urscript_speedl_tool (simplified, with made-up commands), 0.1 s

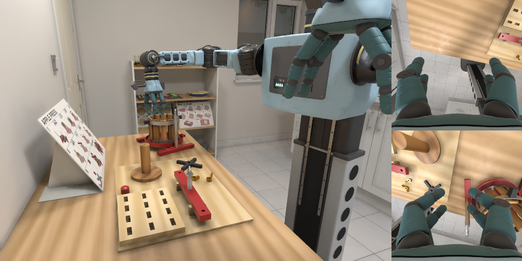R -174 216 1016, 8 99 -12, -52 15 84, 41, tips 18 -29 131, 19 28 131, -19 29 131, -19 -28 131. L 194 45 326, 0 100 0, -51 0 86, 112, tips 19 66 131, 19 -66 131, -19 -66 131, -19 66 131. Base. Camera 1212, 0 28 96, 100 0 0

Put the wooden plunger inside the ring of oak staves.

right: speedl(in_tool([0.197, -0.179, 0.068, -0.23, -0.08, -0.76]), a=5)
right: rq_move(161)
right: set_thumb([0.000, 0.000, 0.000])
right: set_index([0.000, 0.000, 0.000])
right: set_middle([0.000, 0.000, 0.000])
right: set_ring([0.000, 0.000, 0.000])
left: speedl(in_tool([0.000, 0.000, 0.000, 0.00, 0.00, 0.00]), a=5)
left: rq_move(0)
left: set_thumb([0.000, 0.000, 0.000])
left: set_index([0.000, 0.000, 0.000])
left: set_middle([0.000, 0.000, 0.000])
left: set_ring([0.000, 0.000, 0.000])
set_base([0.000, 0.000, 0.00])
